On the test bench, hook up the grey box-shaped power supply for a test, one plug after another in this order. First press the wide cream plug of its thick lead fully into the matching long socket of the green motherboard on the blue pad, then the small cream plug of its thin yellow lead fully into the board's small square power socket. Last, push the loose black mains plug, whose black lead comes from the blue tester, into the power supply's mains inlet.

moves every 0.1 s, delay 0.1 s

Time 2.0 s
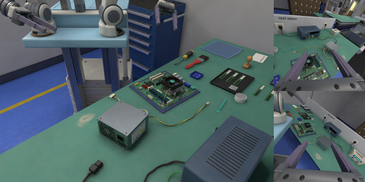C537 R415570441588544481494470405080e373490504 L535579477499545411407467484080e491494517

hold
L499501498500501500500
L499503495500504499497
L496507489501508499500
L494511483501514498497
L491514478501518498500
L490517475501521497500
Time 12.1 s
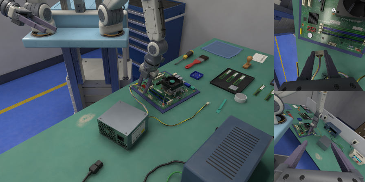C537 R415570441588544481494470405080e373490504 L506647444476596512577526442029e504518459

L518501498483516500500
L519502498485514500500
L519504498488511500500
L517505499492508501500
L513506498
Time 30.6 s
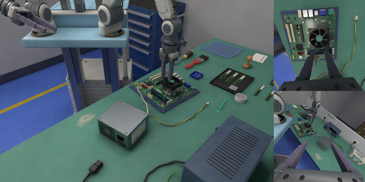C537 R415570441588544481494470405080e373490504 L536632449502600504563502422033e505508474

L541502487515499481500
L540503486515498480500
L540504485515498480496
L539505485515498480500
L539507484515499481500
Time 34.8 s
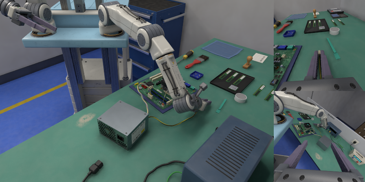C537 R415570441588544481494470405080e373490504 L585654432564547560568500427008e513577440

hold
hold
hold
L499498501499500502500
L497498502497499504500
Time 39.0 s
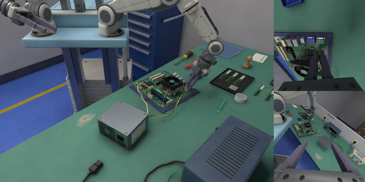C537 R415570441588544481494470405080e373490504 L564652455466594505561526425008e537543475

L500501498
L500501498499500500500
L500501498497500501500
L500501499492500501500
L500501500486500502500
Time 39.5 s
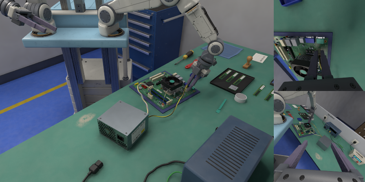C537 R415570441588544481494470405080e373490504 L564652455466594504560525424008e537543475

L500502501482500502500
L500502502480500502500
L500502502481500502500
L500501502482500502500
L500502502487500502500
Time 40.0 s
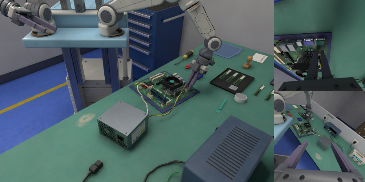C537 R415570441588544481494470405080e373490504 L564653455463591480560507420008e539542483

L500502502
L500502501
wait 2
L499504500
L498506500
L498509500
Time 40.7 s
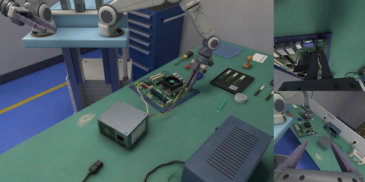C537 R415570441588544481494470405080e373490504 L564653455462588472560500420008e541543487

L497511499
L497512500
L496514499
hold
L496513499
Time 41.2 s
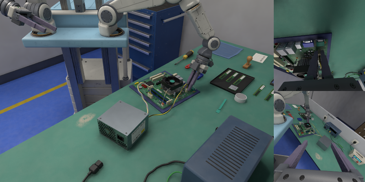C537 R415570441588544481494470405080e373490504 L564654455462588471560500420008e542544487

L497509500
L498505500
L499501501
L499498501
L499495501
L500494501
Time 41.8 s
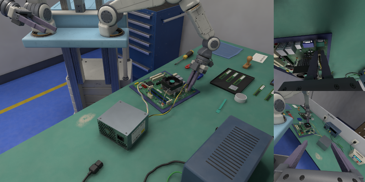C537 R415570441588544481494470405080e373490504 L564654455462588472560500420008e541543487

L500494501
hold
hold
hold
hold
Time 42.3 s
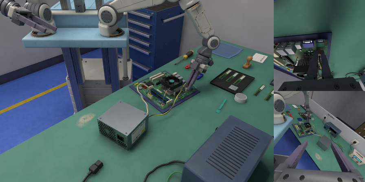C537 R415570441588544481494470405080e373490504 L564653455463589472560500420008e541542487

L500500500
L500502500500500501511
hold
hold
L500501501500500500500
hold
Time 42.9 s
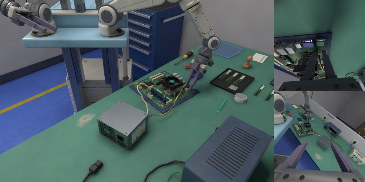C537 R415570441588544481494470405080e373490504 L564653455462588472560501420019e541543487

L501497501
L503493502
L506484504
L508477506501499500500
L507470505502497501500
L505467503505493501503
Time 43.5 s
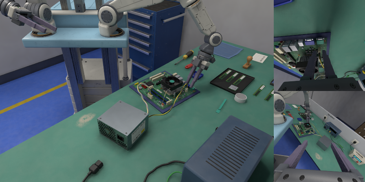C537 R415570441588544481494470405080e373490504 L566648457462588472561501420019e540540488

L499467497508489503500
L493468491511485503500
L486471485512482504500
L483474482513481503500
L479478479513480503500
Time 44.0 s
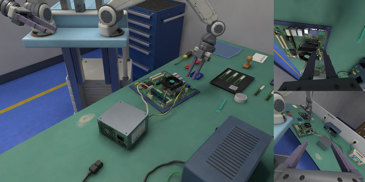C537 R415570441588544481494470405080e373490504 L564635454464590477574513434022e535531487

L478481477513480502503
L477483475512480502500
L476485475512479502500
L475487474511479502500
L475488474511479501503
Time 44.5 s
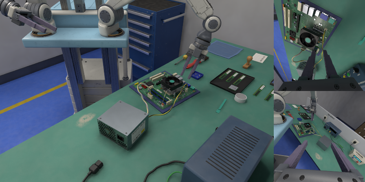C537 R415570441588544481494470405080e373490504 L555627444467593483589525462025e526522480

L475489473511479500500
L475490473511478500500
L474491473510478500500
L474492473510478500500
L474493473509478499500
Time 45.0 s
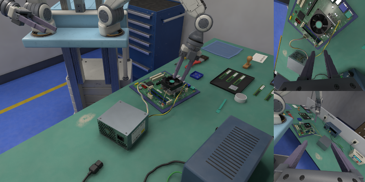C537 R415570441588544481494470405080e373490504 L545623433471595488596529495028e517517474

L474493472509478499504
L474494472508477499500
L474495472508477499500
L473496473508477499500
L473496472507477498503
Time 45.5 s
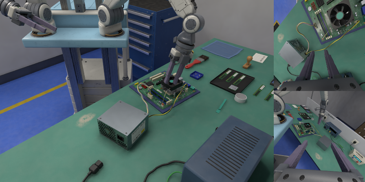C537 R415570441588544481494470405080e373490504 L534620421475597492592526530032e509514468

L473496472506477498500
L473497471506477498500
L473497472506477498500
L474498471505476498500
L473499472504476498500
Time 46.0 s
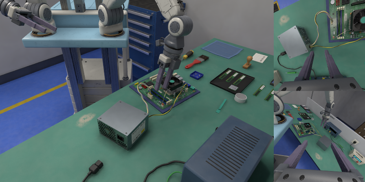C537 R415570441588544481494470405080e373490504 L522619409481598494578519560035e501513462

L473499472504476498504
L473500472504476498500
L473500472503476498503
L473501472503476498500
R501500500500500500497 L473501471502476498500
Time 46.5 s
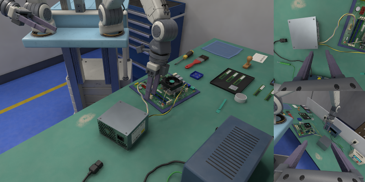C537 R415570441588544481494470405080e373490504 L511619397486599494553513584040e494514456

R505503497 L473502471502476498500
R511508494499500501488 L473502471501476499503
R521516487 L473503472501476499500
R531523481498499502489 L473504472500476499500
R540529475498499502500 L473504472500476499500
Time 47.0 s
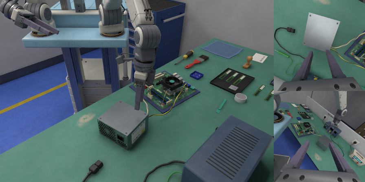C537 R420573439587545481495469405056e373490502 L500620385491599492521510597043e487517450

R545533472498499502488 L474505472499476499500
R547534471498499502500 L474506472499476500500
R548535471497499503489 L474507472499476500503
R548535471497499503500 L473508472498476501500
R548536471497500503488 L473508472498476501500
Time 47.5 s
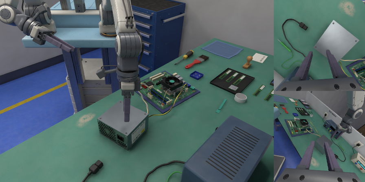C537 R439586427586547481498466406033e377495482 L489622373495599489487510599046e481522444

R547536471497500502500 L474509472498476501500
R547536471497500502489 L474510472498476501500
R547536471497499502500 L475512473497476502500
R548536470497499503497 L475513474497476503500
R547537471497499503500 L476514474497476503500
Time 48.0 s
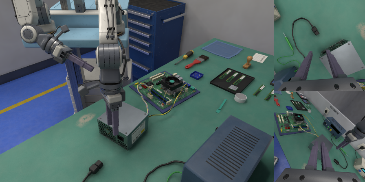C537 R459602415585549481500463407002e390505464 L478627362497599485454512588046e474530437

R547537471497499503495 L476516474497477503500
R546538471497500502500 L476519475496477503500
R546538471497500502500 L476522475496478504500
R543538473498500502500 L477527476496480504500
R540536475498500502500 L479532477497484503500
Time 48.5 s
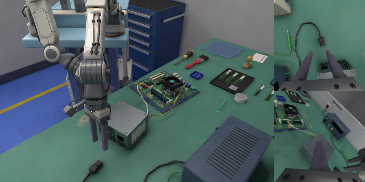C537 R478618404583552480503459409000e405521453 L468634351499598480427513567046e469541432

R533533478 L483536481498490502500
R527529482 L487536485499495501500
R518523488499500500500 L491529491
R511516493 L495520495
R505509496 L498511498
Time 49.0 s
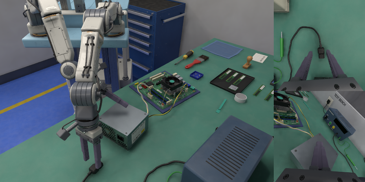C537 R491630396582553479504458409000e414537447 L462648344499598478419512558046e465558427

hold
hold
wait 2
L500502500
L500505500
L500512500
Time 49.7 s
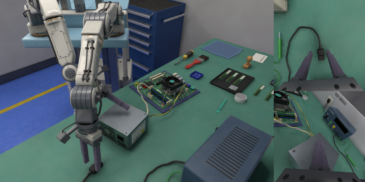C537 R491632396582553479504458410000e415539446 L462650344499597477419512558046e465561426

L499516500
L499517501500500501500
L499515501
L500510500
L501507500
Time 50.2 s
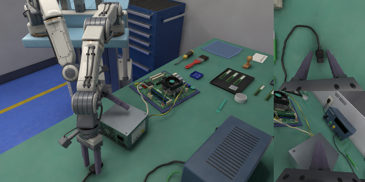C537 R491632396582553479504458410000e415539446 L461656344498597478419512558046e465565426

hold
L500501500
hold
L500500500500500500460
L500500500500500500460
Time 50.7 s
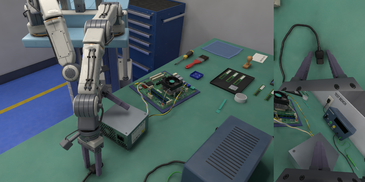C537 R491632396582553479504458410000e415539446 L462658344498597478419512558046e465566426

L500500500500500500460
L500501500500500500490
L500498500500500500490
L500492500500500500490
L500486500500500499490
L500481500
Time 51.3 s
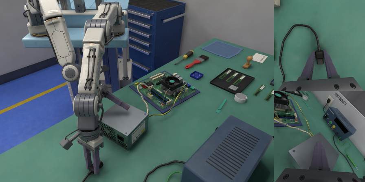C537 R491632395582553479504458410000e415539446 L462657344498597478419511558027e465566426

L500484500
hold
hold
L500499500
hold
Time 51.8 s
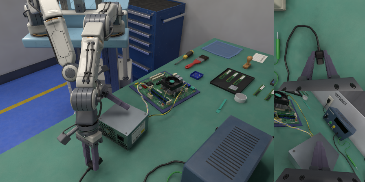C537 R491632396582553479504458410000e415539446 L462651344499597478419512558027e465562426

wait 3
L504497504501501501500
L509495510503502501500
L519492520506503502500
L527492528509504502500
L531493533510504502500
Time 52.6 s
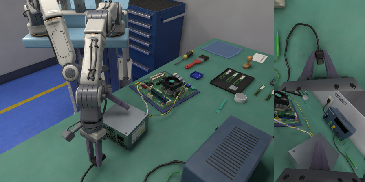C537 R491632396582553479504458410000e415539446 L465650348497598482420509560027e466559426

L530494533510504502500
L523496526507503501500
L515498518505502501500
L508499509
L503499504
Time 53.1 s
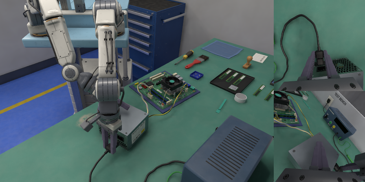C537 R491632396582553479504458410000e415539446 L475648359494600493423500564027e473551428

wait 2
L500500500
hold
R500501500 L501500501
R500503500 L502499502
R499506501 L503498503
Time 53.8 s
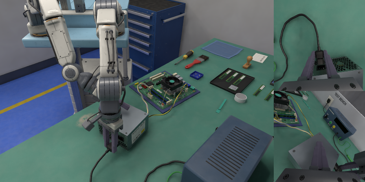C537 R491632396582553479504458410000e415539446 L476648360494600493423499564027e474551429

R499508501 L504498504
R499510501 L504498505499500500500
R500510500 L504498505
R501508499 L504499504
R502506499 L503501504
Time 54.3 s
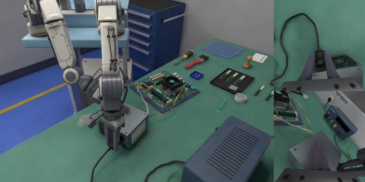C537 R491635396582553479504458410000e416542445 L477647361494600492423500564027e475548429

R502507499 L503504503
hold
L501503502
hold
L499501501
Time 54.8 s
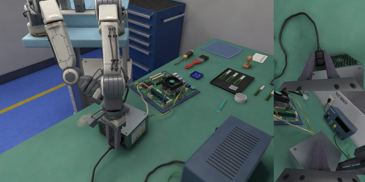C537 R491635396583552479504458410000e416542445 L478648363494600492423500564027e475547430

L499501501
L500501501499499501500
L501500501498498502500
L502499501496496503500
L502499501496496503500
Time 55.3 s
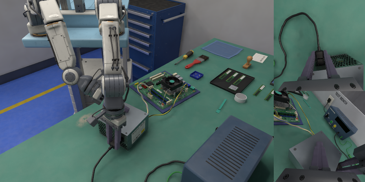C537 R491635396583552479504458410000e416542445 L478648363493599491423500564027e476546430

L502499501496496503500
L502499501496496503500
L503499501497497503500
L503499502
L503500503
